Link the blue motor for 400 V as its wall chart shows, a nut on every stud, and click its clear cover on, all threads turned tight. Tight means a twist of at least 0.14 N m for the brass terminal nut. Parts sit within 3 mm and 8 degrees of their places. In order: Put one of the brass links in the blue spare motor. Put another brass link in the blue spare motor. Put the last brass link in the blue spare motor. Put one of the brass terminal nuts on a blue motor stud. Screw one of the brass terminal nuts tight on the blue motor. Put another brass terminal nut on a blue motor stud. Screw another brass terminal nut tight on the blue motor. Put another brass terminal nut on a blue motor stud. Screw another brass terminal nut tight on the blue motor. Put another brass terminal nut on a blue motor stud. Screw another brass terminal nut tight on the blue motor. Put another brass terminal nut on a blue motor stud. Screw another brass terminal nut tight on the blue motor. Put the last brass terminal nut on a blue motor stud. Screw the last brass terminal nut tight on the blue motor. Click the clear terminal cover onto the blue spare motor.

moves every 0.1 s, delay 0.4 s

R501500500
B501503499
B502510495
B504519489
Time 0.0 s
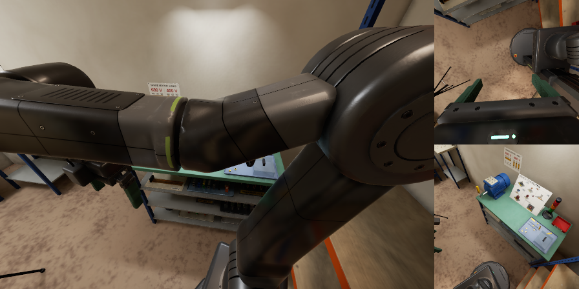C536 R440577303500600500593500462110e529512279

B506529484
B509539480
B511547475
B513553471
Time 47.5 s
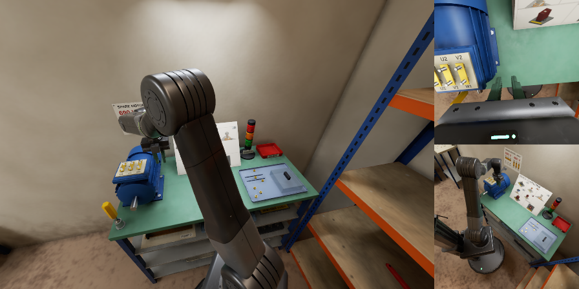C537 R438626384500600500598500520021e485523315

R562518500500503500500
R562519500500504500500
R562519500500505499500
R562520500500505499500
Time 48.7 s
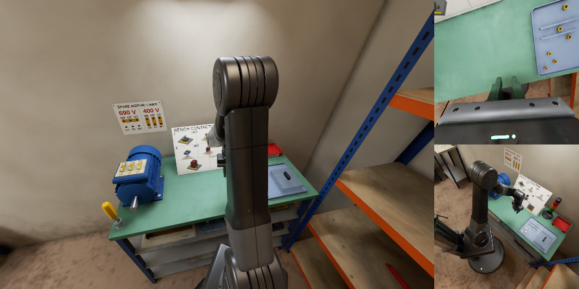C536 R514650385500600500600500504021e510521324

R551534500500506499500
R543534500501505499500
R529530501
R515523500
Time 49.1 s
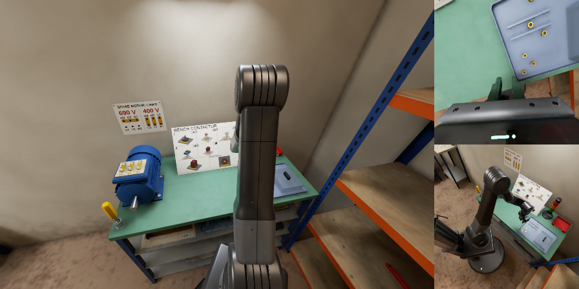C537 R542663385499600500600501492021e524529338

R505512500
hold
hold
hold
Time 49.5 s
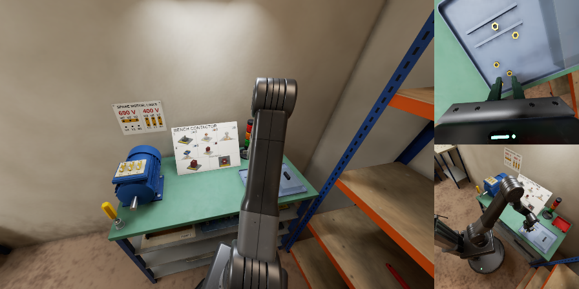C537 R558677385500600500599500486021e533537348

hold
R499500499
hold
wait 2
R499504499500498500500
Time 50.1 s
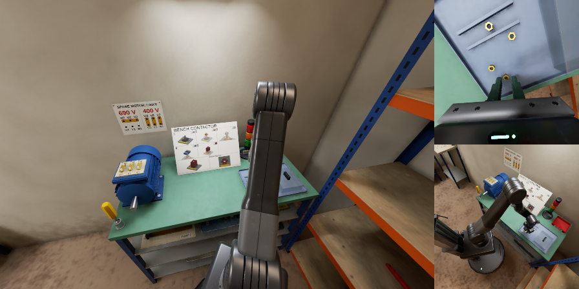C537 R558678385500600500599500486021e534538349

R499509499500496500500
R500510500
R500508500500499500500
R500505499
hold
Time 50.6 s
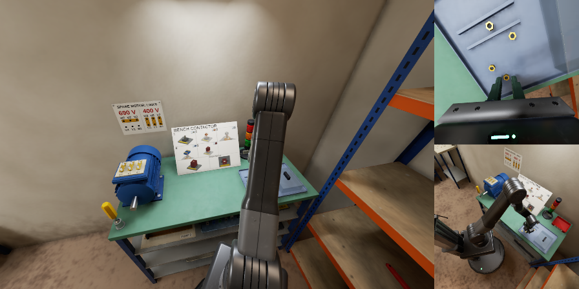C537 R558679385500600500599500487021e534538350

hold
R500499499500500500479
hold
hold
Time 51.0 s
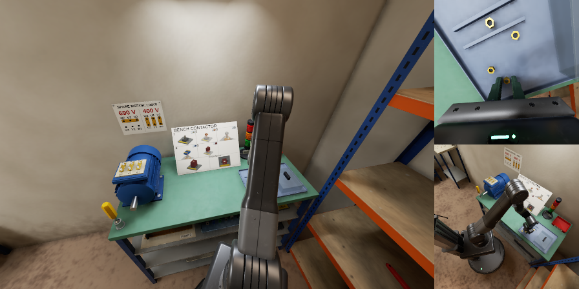C537 R558683385500600500599500490021e534541352

hold
hold
hold
hold
hold
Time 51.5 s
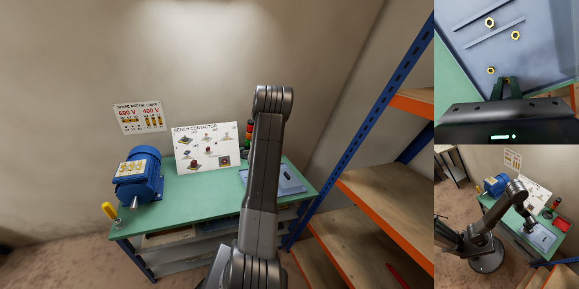C537 R558683385500600500599500490012e534541352

R500488499
R498475499500499500500
R492462499500493500500
R483455499500485500500
R467455499500475500500
R454460499500468500500
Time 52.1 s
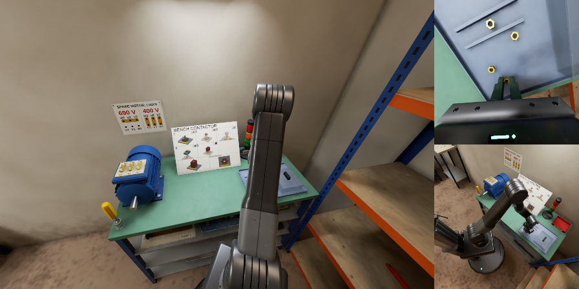C537 R558678385500600500600500490012e533538349

R447466499500463500500
R445470499500460501500
R443472498499458501500
R442473498499457500500
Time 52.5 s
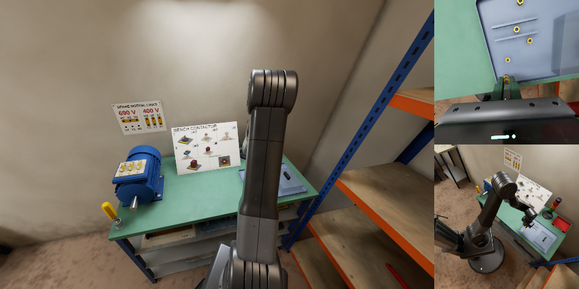C537 R548662385501600500598499518012e527529338

R441475499500456501500
R441476499500455501500
R441477499500455501500
R441478499500454501500
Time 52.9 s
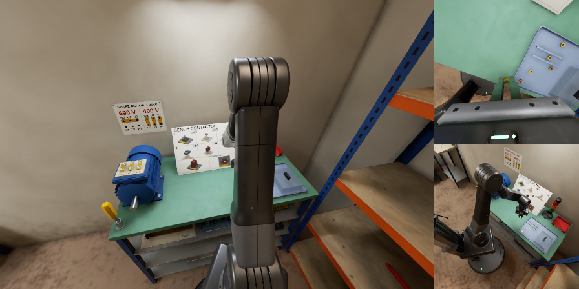C537 R524649385501600500571500570012e515521325

R440479499500454501500
R440480499500455501500
R440481499500455501500
R440481499500455500500
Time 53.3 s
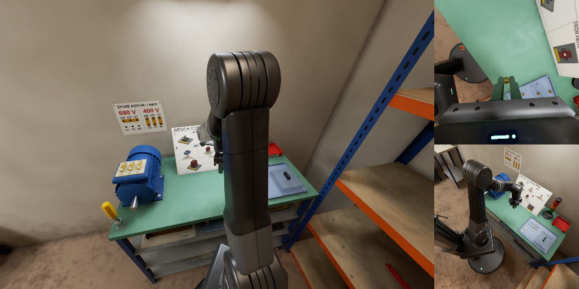C536 R499639384501600500512500599012e507518316

R439482499500456500500
R439483499500457501500
R440484500499459501500
R440484499499460501500
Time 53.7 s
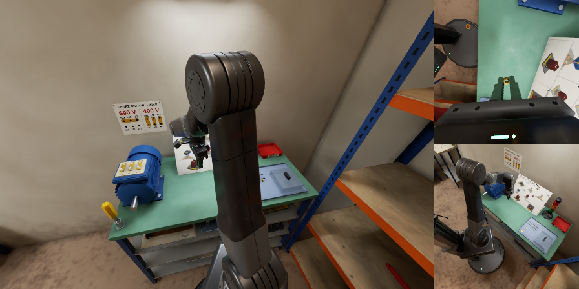C537 R470629384501600500440500580012e497519312

R439485499500461501500
R439486499500462501500
R439487499500463501500
R439489499500464501500
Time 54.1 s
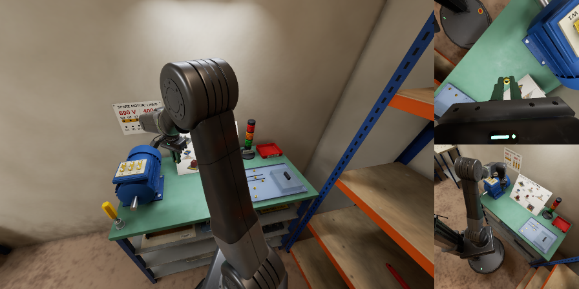C536 R447623384501600500407501537012e490521313

R439491499500466500500
R439494499500469500500
R441500499500472501500
R448506499500476501500
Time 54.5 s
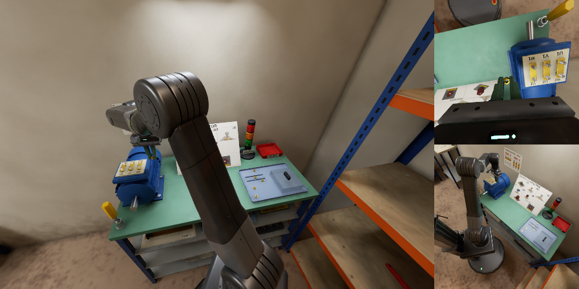C537 R417617383500600500403500475012e474529317

R465511499500482501500
R481514499500489501500
R494509500500495501500
R500503500
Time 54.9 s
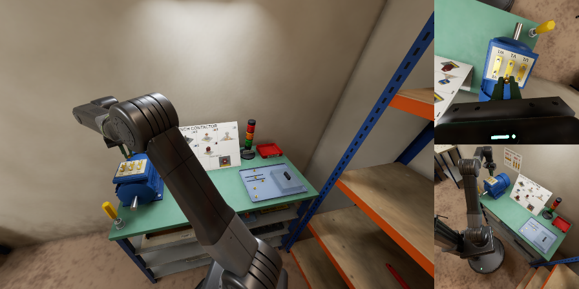C537 R391617383501600500422500437012e458541320

hold
hold
hold
hold
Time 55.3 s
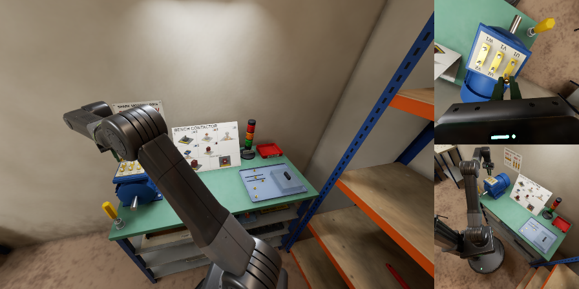C537 R386621383500600500429500429012e454545321

hold
R502499500
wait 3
R501505499
R502511499
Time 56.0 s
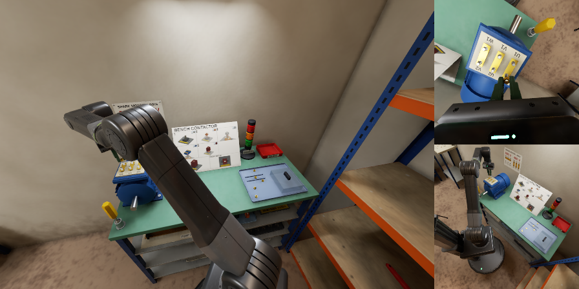C537 R386621383500600500429500429012e454544321

R501513499
R501511499500504500500
R501507499501525500500
R501502499500547500500
R501501499500558500500
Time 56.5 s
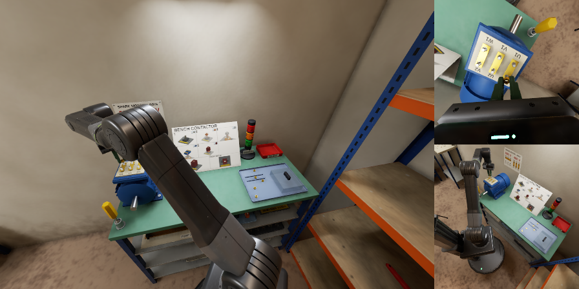C537 R387624383500600500429500429012e453545322

R501501499500560500500
R501501499500560500500
R501501499500560500500
R501501499500561500500
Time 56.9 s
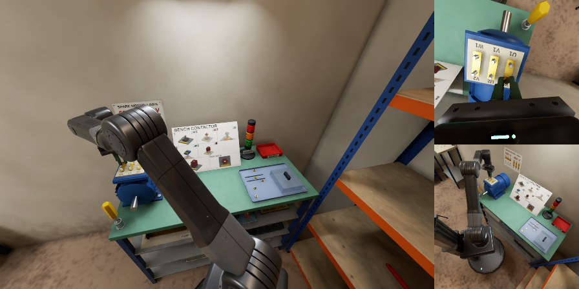C537 R386626383500600500405500468012e453545322

R501501499500561500500
R501501499500561500500
R501501499500561500500
R501501499500560500500
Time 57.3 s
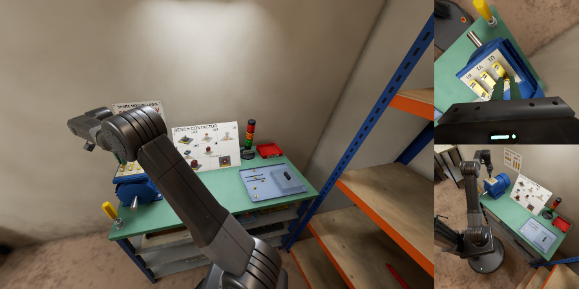C537 R386626383500600500415500553012e453545322

R501501499500560500500
R501501499500561500500
R501501499500561500500
R501501499500560500500
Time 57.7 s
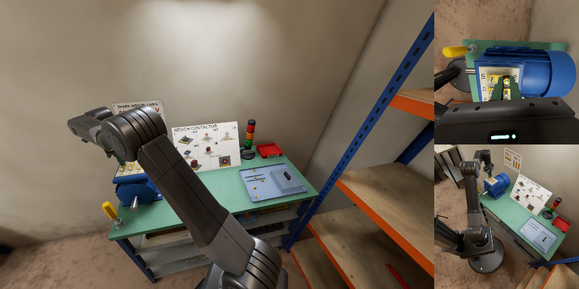C537 R386626383500600500477500597012e453545322

R501501499500560500500
R501501499500561500500
R501501499500561501500
R501501499500561501500
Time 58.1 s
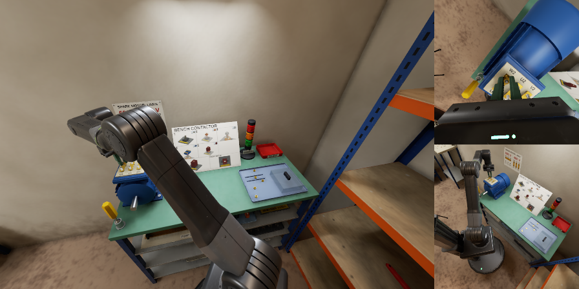C537 R386626383500600500570500572012e453546322

R501501499500561500500
R501501499500560500500
R501501499500560500500
R501501499500561501500
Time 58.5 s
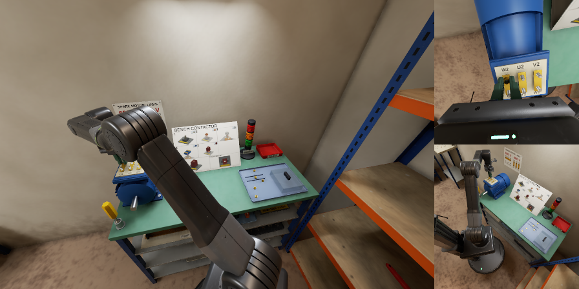C537 R386626383500600500600500502012e453545322

R501501499500561501500
R501501499500561500500
R501500499500556500500
R501500499500536500500
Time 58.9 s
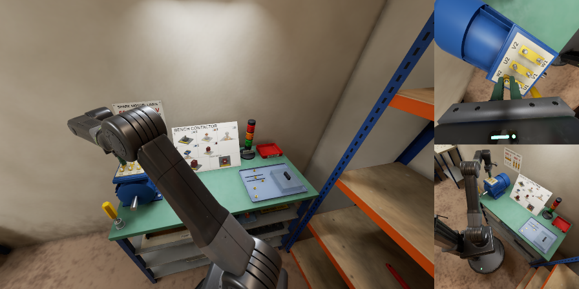C537 R386626383500600500565500424012e453546322

hold
hold
hold
R501500499500500500510
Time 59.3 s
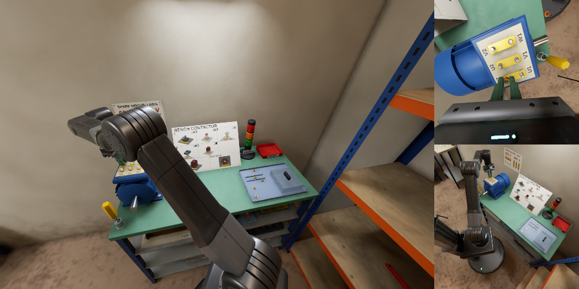C537 R387626383500600500477500403012e453545322

R501500499500500500509
hold
hold
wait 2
R501499500500487500500
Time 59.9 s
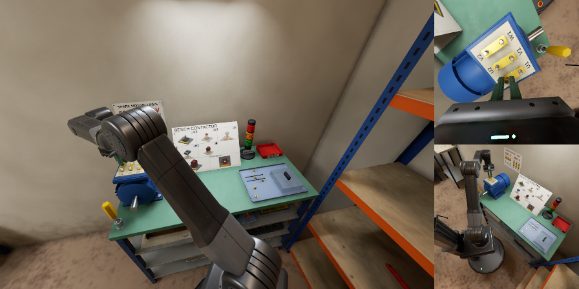C537 R387626383500600500472500404018e453545322

R501499500500464500500
R501500500500448500500
R501500500500442500500
R501499500500441500500
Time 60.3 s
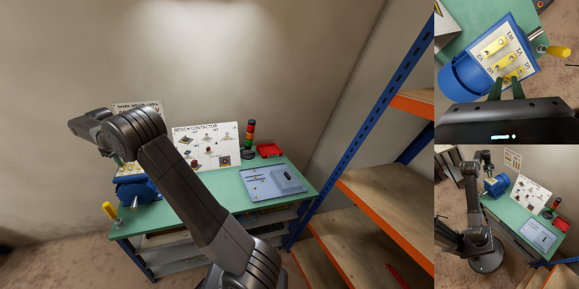C537 R387626383500600500479500402021e453545322

R501499500500441500500
R501499500499441500500
R501499499499441500500
R501499499500441500500
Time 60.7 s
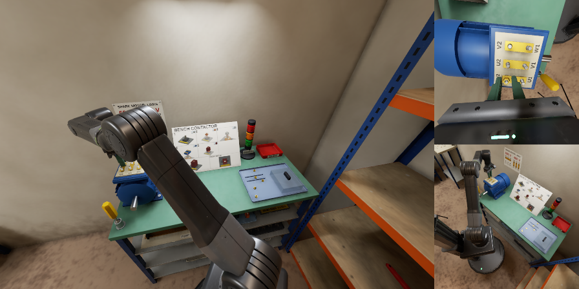C537 R387626383500600500557500418021e453545322

R501499499500441500500
R501500500500441500500
R501500500500441500500
R501499499500441500500
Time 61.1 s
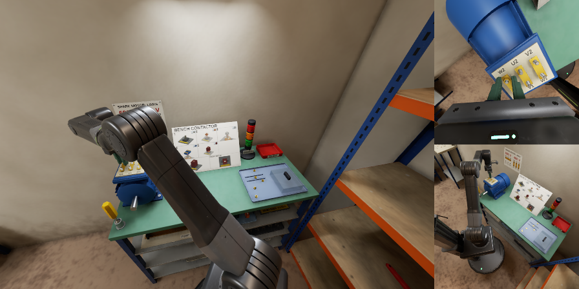C537 R387626383500600500598500480021e453546322

R501499499500441500500
R501499499500442500500
R501499500500442500500
R501499500500441500500
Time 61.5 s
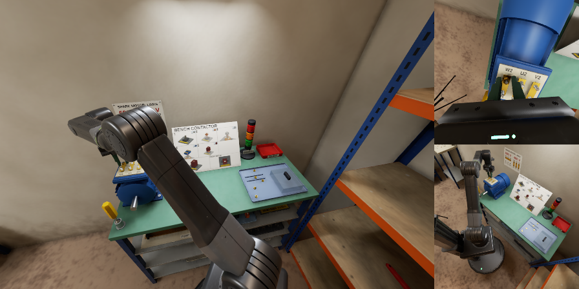C537 R387626383500600500571500571021e453545322

R501500500500441500500
R501500499500441500500
R501499499500441500500
R501499499500441500500
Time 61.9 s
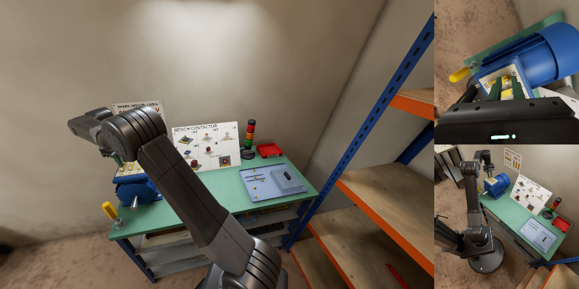C537 R386626383500600500492500600021e453545322

R501499500500441500500
R501499500500441500500
R501499500500441500500
R501500500500454500485
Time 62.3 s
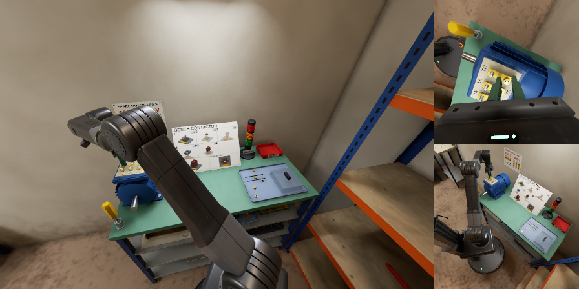C537 R386626383500600500425500566021e453545322

R501500499500478500500
R501499499500494501500
hold
R502499500
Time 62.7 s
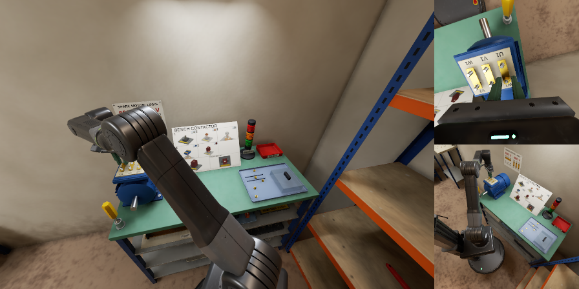C537 R386626383500600500402500481021e453546322

R501499500
R501499500500513500500
R501499500500537500500
R501499500500553500500
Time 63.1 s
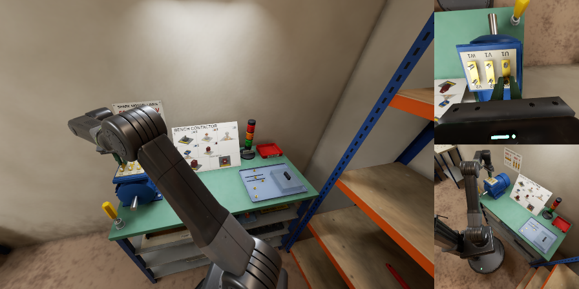C537 R387626383500600500403500476012e453545322

R501499500500558500500
R501499500500559500500
R501499500500559500500
R501499500500559500500
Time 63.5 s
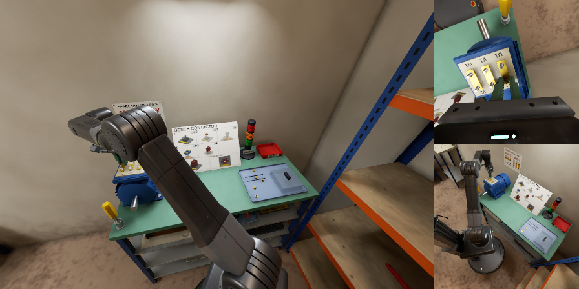C537 R387626383500600500402500521012e453545322

R501499500500559500500
R502499499500559500500
R502499499500559500500
R502499499500559500500
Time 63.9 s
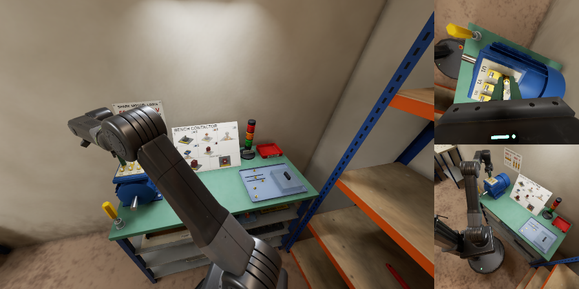C537 R386627383500600500453500589012e453545322

R502499499500559500500
R502499499500559500500
R502499499500558500500
R501499499500558500500
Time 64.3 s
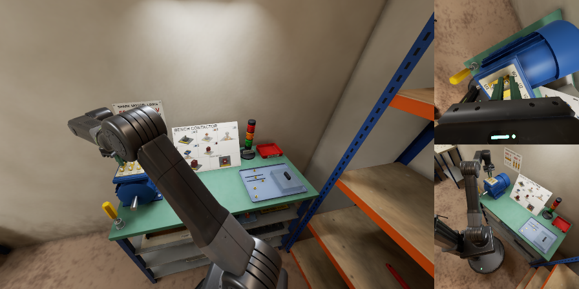C537 R387627383500600500528500596012e453545322

R501499499500559500500
R501499499500559500500
R501499499500559500500
R501499499500559500500
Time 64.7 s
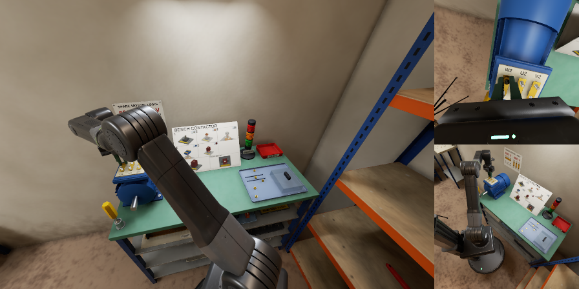C537 R387627383500600500595500531012e453545322

R501499499500559500500
R501499499500559500500
R501499499500559500500
R501499499500559500500
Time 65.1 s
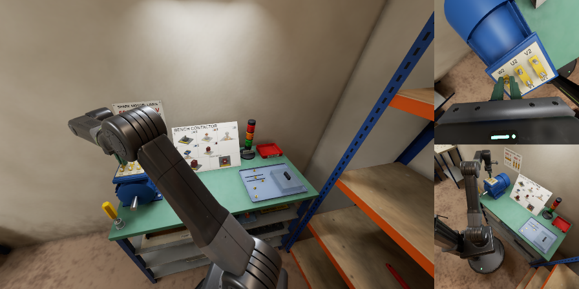C537 R387627383500600500585500447012e453546322

R501499499500559500500
R500499499500546500510
R500499499500523500509
hold
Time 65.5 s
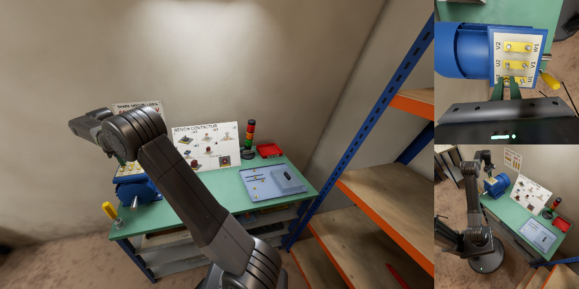C537 R387627383500600500514500401012e453545322

hold
R501499500
hold
R502499500500487500500
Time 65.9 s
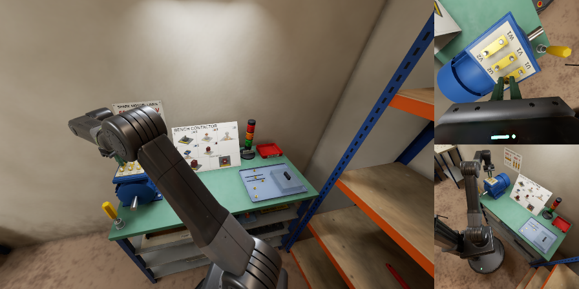C537 R386627383500600500471500404018e453545322

R502499499500463500500
R501499499500447500500
R501500499500442500500
R501500500500441500500
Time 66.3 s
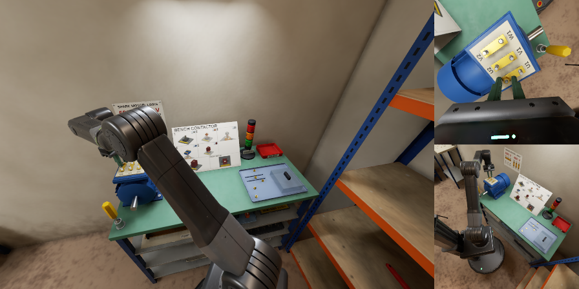C537 R386627383500600500479500402021e453546322

R501499500500441500500
R501499500500441500500
R501499499500441500500
R501499499500441500500
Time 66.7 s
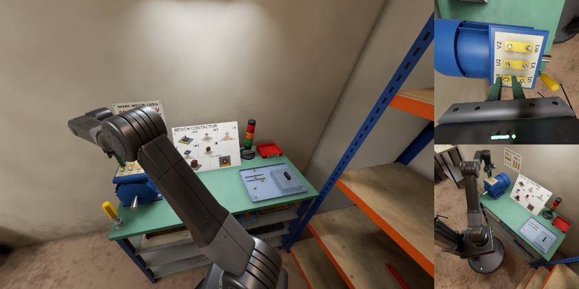C537 R387627383500600500557500418021e453546322

R501499500500441500500
R501500500499441500500
R501500500499442500500
R501499500500442500500
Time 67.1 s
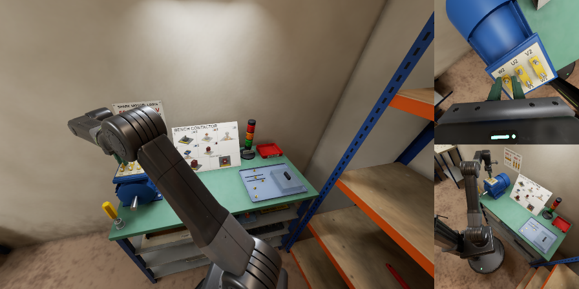C537 R387626383500600500600500491021e453545322

R501499499500441500500
R501499499500441500500
R501500499500441500500
R501499500500441500500
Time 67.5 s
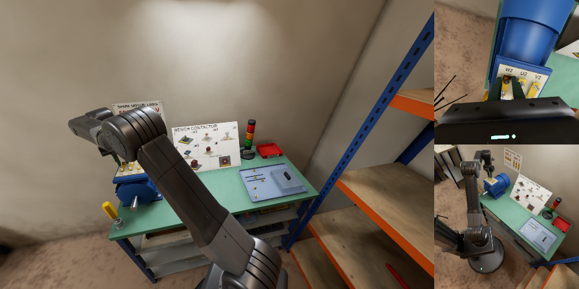C537 R387627383500600500571500570021e453546322

R501499500500441500500
R501499500500441500500
R501500499500441500500
R501499499500441501500
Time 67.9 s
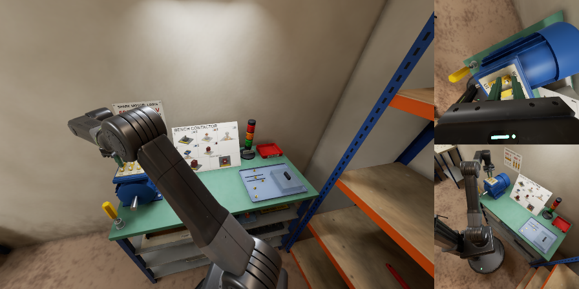C537 R386627383501600500492500600021e453546322

R501499499500441501500
R502499500500441500500
R501500500500441500500
R501500500500454500485
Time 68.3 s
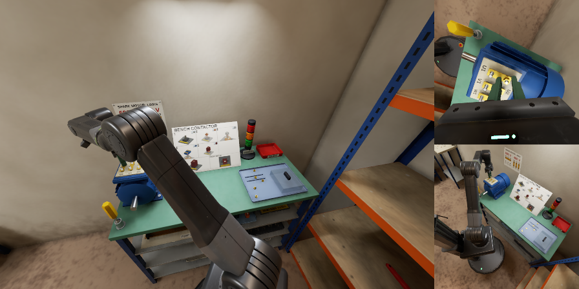C537 R386627383500600500418500557021e453546322

R501499500500478500500
hold
hold
R501499499500500500500
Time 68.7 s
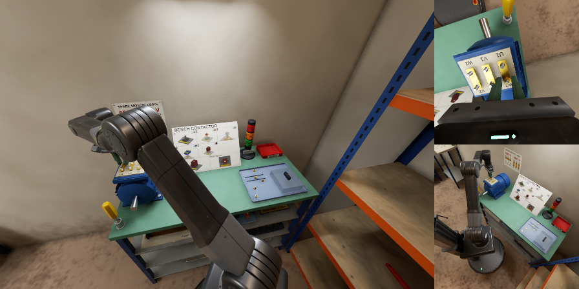C537 R387627383500600500402500481021e453546322

hold
hold
hold
hold
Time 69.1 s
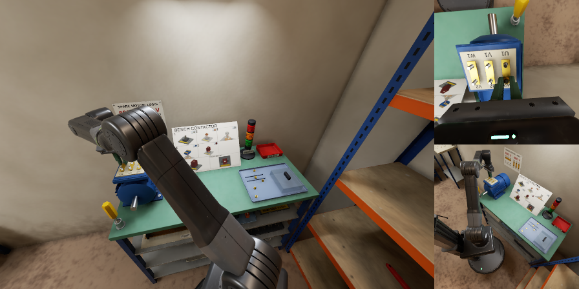C537 R387627383500600500403500476012e453546322

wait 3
R501499498500524500500
R501499498500548500500
R501499498500558500500
R501499498500559500500
R501499498500560500500
R501499499500560500500
R501499499500559500500
